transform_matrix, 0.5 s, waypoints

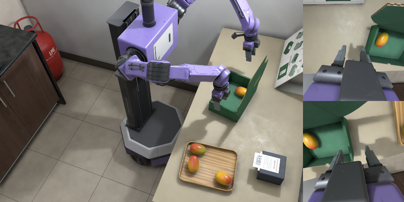R 509 -89 931, 12 1 -99, -5 -100 -1, 67. L 532 266 960, 19 -1 -98, -5 -100 0, 45. Base. Camera 786 -1059 2251, -36 49 -79, 86 51 -7
right matrix: 0.992 -0.050 0.117 0.509 -0.051 -0.999 0.008 -0.089 0.116 -0.014 -0.993 0.931; gripper: 0.067
left matrix: 0.980 -0.053 0.191 0.532 -0.053 -0.999 -0.008 0.266 0.191 -0.002 -0.982 0.960; gripper: 0.045
base: 0.000 0.000 0.000

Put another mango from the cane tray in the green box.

right matrix: 0.928 -0.368 0.055 0.505 -0.368 -0.930 -0.017 -0.219 0.057 -0.004 -0.998 0.931; gripper: 0.070
left matrix: 0.980 -0.053 0.192 0.532 -0.052 -0.999 -0.007 0.266 0.192 -0.003 -0.981 0.960
